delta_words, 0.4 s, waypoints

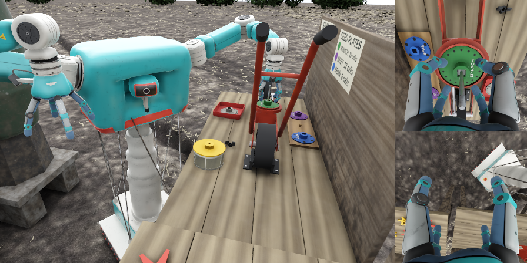R -332 285 563, 0 100 -1, 78 0 63, 126, tips 0 -73 123, 72 0 123, 0 72 123, -72 0 123. L 319 392 1058, 0 100 -1, -86 -1 -51, 68, tips 0 43 124, 42 0 124, 0 -39 124, -39 0 124. Base. Camera 1302, 1 47 88, 100 -1 0

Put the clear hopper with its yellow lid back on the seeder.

R right 0 L left 9 up 80 near 4 tipaway 0 open 58t500530499i531500499m500466499r466500499 B500500500
